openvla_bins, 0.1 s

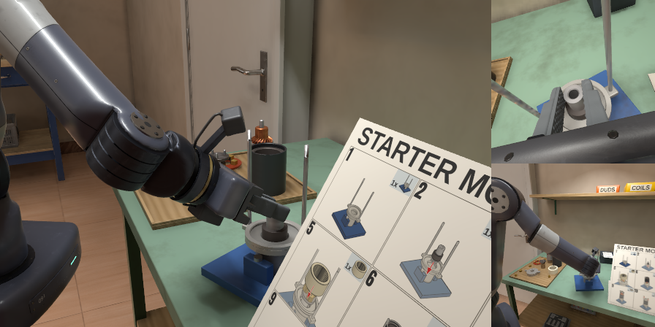R 36 60 637, 72 33 60, 52 30 -80, 24. Camera 394, -1 -94 -35

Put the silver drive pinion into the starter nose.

128 130 129 128 128 128 0
